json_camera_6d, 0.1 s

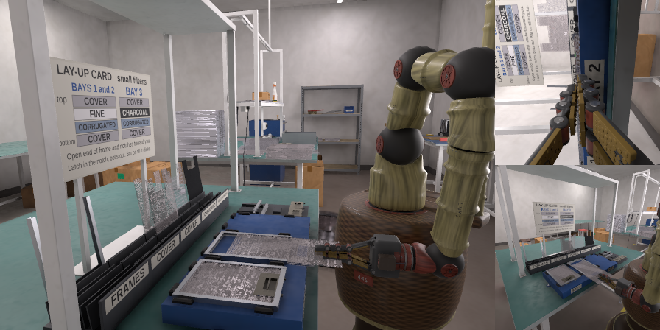R 187 216 815, -98 -2 20, 1 98 17, 0. Base. Camera 1152, -2 -98 -17
{"arm": {"position": [0.187, 0.216, 0.815], "rotation": [0.205, -0.172, 0.964, 0.015, 0.985, 0.173], "gripper": 0.000}, "base": [0.000, 0.000, 0.000]}

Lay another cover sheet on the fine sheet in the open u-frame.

{"arm": {"position": [0.175, 0.216, 0.819], "rotation": [0.205, -0.172, 0.964, 0.020, 0.985, 0.172], "gripper": 0.000}, "base": [0.000, 0.000, 0.000]}
